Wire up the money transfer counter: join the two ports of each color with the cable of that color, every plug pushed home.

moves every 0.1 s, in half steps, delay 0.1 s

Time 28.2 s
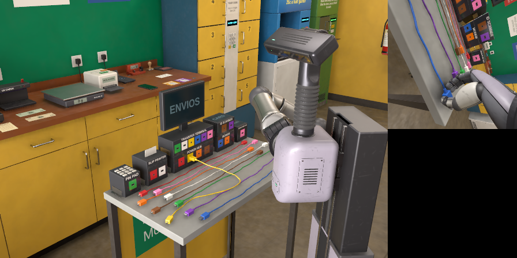C521 R614690649515596524417499555018t513524605i520554606m505554606r491534555e564613623

Rt500505500i500494500m500494500
Rt500500499i500494499m500499499
Rt500500499i500493499
Rt500508498i499497499m500495498
Rt501516496i499496499m500492498r500500498
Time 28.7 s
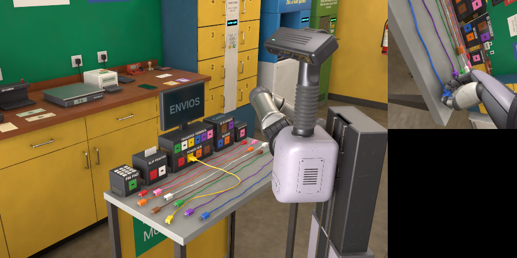C521 R614690649515596524417499555013t512524605i520547606m505552605r491534555e564613623

R498496498t502523493i498494497m499489496
R498490498i498492496m499489495r500500497
R498480498i498491496
R498468498r500500498
R500454498m499488495r500500498
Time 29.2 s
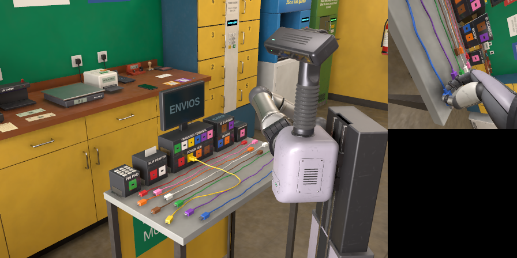C521 R614688649515596524417499555010t513527605i519548605m505551606r492534552e563613623

R498446498
R498458498r500500498
hold
Rr500501498
hold
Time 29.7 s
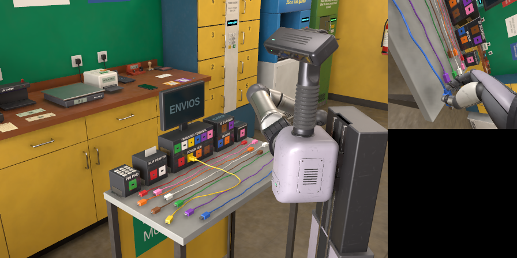C521 R614681649515596524417499555010t513527605i519548605m505551606r491534549e561610622

hold
Rr500501499
hold
R486492498500492500500
R462480499500480500500
R440472498500466498500
R428470498502458498500
R426476496502454500500
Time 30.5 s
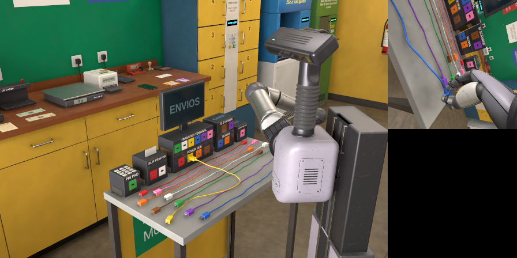C521 R609678649513596525412499547010t513527605i519548605m505551606r491535548e558608621

R426480498500454502500
R426486498500454502500e472470480
R423490500500454500500
R424494498502454500500
R424496498502454500500
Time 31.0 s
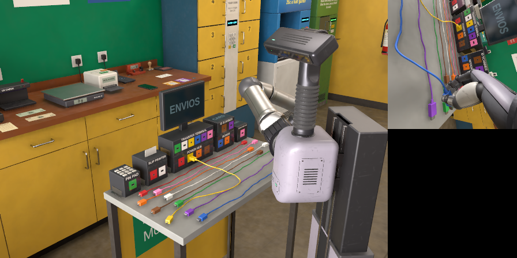C521 R593675649503596529401499515010t513527605i519548605m505551606r491535548e552601616

R424498498500454500500
R423498500500454500500
R423498500500454500500
R424498498500454500500
R424498498502454502500
